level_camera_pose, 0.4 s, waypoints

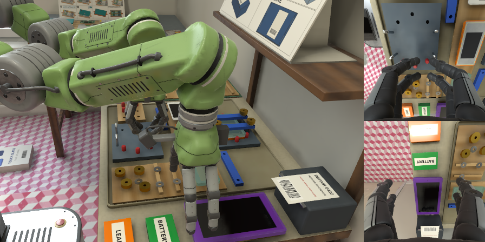R 37 392 403, 0 100 0, -21 0 98, 126, tips 18 -74 147, 18 74 147, -18 74 147, -18 -74 147. L -69 434 668, 1 100 0, 98 -1 17, 18, tips 18 17 146, 18 -17 146, -18 -14 145, -18 15 145. Base. Camera 512, 3 52 85, 100 -5 0
R509598351500600500479500598126t500500500i500500500m500500500r500500500 L483608417501600500598499517018t500500500i500500500m500500500r500500500 B500500500

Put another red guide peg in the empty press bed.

L465614450501600500598499517020t500501501i500498501m500497501r500503501
